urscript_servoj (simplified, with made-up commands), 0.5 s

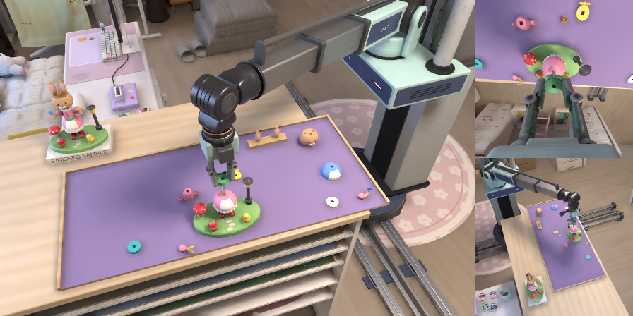R joints -32 100 199 199 0 -100 117, 765 449 1001, 0 0 -100, -100 -10 0, 28. Torso joints 591. Base. Camera 879 1042 1669, -17 -68 -71, -96 29 -4
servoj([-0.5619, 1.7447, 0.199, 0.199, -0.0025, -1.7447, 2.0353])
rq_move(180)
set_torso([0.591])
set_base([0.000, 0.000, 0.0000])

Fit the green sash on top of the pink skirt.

servoj([-0.5619, 1.7372, 0.198, 0.198, -0.0025, -1.7369, 2.0354])
rq_move(255)
